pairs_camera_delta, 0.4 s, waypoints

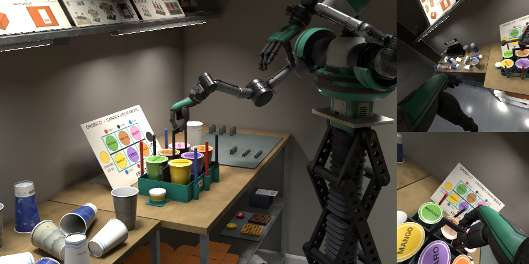R -75 -13 2009, -5 96 29, -92 -15 36, 0, tips 15 38 124, 24 54 125, 7 53 125, -10 42 56, -22 41 51. L 257 -217 1650, 1 97 26, 94 -10 34, 96, tips 15 12 123, 21 -106 124, 4 -106 125, -13 -107 122, -28 -104 102. Base. Camera 754, -1 -97 -26

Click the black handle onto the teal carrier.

R: position x=+0 y=+38 z=+10 rotation rx=+0.0 ry=+0.0 rz=+0.1 thumb thumb_x=+1 thumb_y=+16 thumb_z=-6 index index_x=-2 index_y=-9 index_z=-4 middle middle_x=-1 middle_y=-8 middle_z=-4 ring ring_x=+0 ring_y=+0 ring_z=+0 little little_x=+0 little_y=+0 little_z=+0 | L: position x=+0 y=+0 z=+0 | base forward=+0 left=+0 turn_left=+0.0
